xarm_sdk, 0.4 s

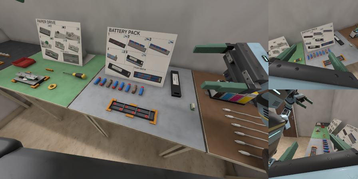R 427 -142 299, 4 100 -7, 97 -3 24, 110. L 397 240 452, 83 -27 -50, -48 -79 -38, 110. Base. Camera 211 9 430, 65 8 -75, 12 -99 0
right.set_servo_cartesian([427.0, -142.3, 299.0, 106.4, -75.8, 161.6])
right.set_gripper_position(850)
left.set_servo_cartesian([397.0, 240.3, 452.0, -142.6, -51.2, -62.4])
left.set_gripper_position(850)
base.move(0.0, 0.0, 0.0)

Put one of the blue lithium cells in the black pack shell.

right.set_servo_cartesian([426.4, -141.7, 299.3, 106.5, -75.8, 161.5])
left.set_servo_cartesian([396.2, 240.9, 452.1, -142.5, -51.3, -62.4])
base.move(-7.0, 67.4, -2.8)
